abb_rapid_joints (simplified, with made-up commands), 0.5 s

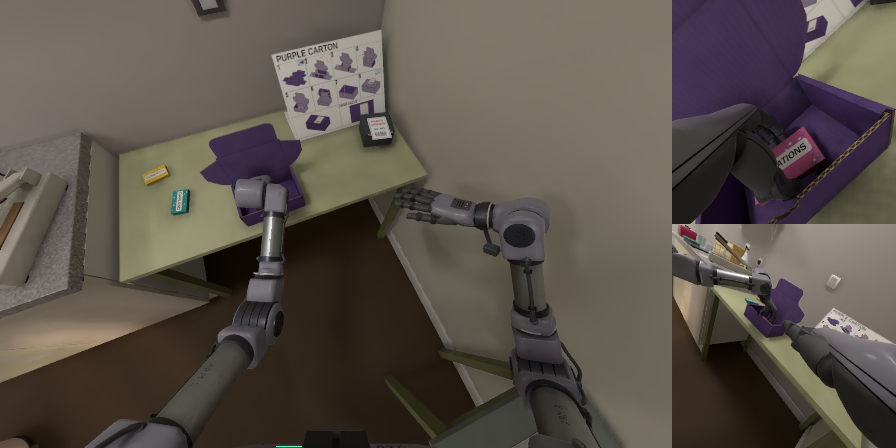R joints 11 34 121 75 -83 -21, 466 -237 945, 1 31 -95, 59 77 25, 29, tips 56 104 74, 30 143 97, 5 153 102, -20 145 97, -44 123 85. L joints 27 -8 76 -17 -68 16, 634 231 814, -1 0 -100, -97 -23 1, 53, tips 15 -13 124, 24 -81 125, 5 -81 125, -14 -81 122, -34 -76 109. Torso joints 421. Base. Head 0 66. Camera 219 0 1511, 41 0 -91, 0 -100 0
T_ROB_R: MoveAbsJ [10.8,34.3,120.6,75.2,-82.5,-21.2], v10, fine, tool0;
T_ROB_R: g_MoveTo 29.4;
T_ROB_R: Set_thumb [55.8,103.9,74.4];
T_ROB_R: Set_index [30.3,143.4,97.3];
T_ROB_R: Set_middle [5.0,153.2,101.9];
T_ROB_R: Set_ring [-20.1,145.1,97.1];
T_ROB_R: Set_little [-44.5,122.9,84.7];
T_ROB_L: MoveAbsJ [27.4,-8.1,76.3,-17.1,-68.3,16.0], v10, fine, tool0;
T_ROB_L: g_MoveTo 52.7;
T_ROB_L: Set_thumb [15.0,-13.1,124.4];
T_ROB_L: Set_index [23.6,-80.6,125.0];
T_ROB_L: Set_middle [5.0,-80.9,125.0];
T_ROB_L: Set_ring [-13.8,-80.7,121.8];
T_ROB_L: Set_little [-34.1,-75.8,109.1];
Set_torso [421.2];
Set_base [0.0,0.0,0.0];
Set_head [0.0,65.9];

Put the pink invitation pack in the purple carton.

T_ROB_R: g_MoveTo 29.1;
T_ROB_R: Set_thumb [55.6,103.5,74.2];
T_ROB_R: Set_index [30.2,142.6,97.1];
T_ROB_R: Set_middle [5.0,152.8,102.2];
T_ROB_R: Set_ring [-20.0,145.0,97.2];
T_ROB_R: Set_little [-44.2,123.6,84.3];
T_ROB_L: MoveAbsJ [26.7,-7.7,74.3,-17.1,-65.5,16.8], v30, fine, tool0;
T_ROB_L: g_MoveTo 37.8;
T_ROB_L: Set_thumb [15.2,-25.0,123.1];
T_ROB_L: Set_index [22.6,-74.0,124.4];
T_ROB_L: Set_middle [5.0,-78.1,124.4];
T_ROB_L: Set_ring [-13.8,-78.9,121.7];
T_ROB_L: Set_little [-34.6,-75.9,109.1];
Set_base [-0.1,0.0,0.0];
